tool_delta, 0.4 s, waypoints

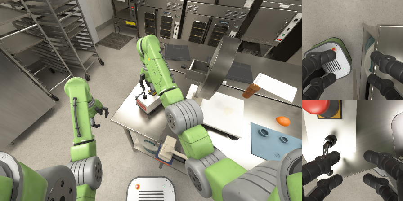R -10 510 468, 0 100 0, 71 0 -70, 30, tips 18 -23 147, 18 23 147, -18 22 147, -18 -23 146. L -285 595 320, 0 100 0, 43 0 90, 45, tips 18 31 147, 18 -30 146, -18 -31 147, -18 31 147. Base. Head 0 53. Camera 767, 0 80 60, 100 0 0

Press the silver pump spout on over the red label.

R505532487500500500501i500500500m500501500r500500500 L499500500500500500501t501500500i500500500m500500500r500500500 B500500500
